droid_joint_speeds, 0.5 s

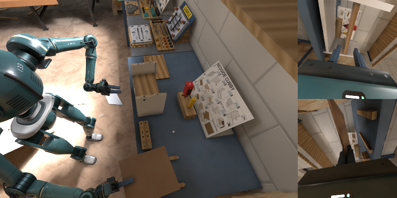R joints 15 26 -9 70 131 -26 -15, 629 -290 919, 91 42 0, 0 1 -100, 3. L joints 63 52 -125 118 -51 -90 -146, 452 227 948, 100 0 1, -1 -3 100, 40. Torso joints 460. Base. Camera 710 -301 1712, -5 53 -85, 99 11 1

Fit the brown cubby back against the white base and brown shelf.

[0.00, 0.17, -0.12, 0.25, -0.06, 0.19, 0.29, 1.00, 0.00, 0.00, 0.00, 0.00, 0.00, 0.00, 0.00, 0.64, 0.000, 0.000, 0.000, 0.000]
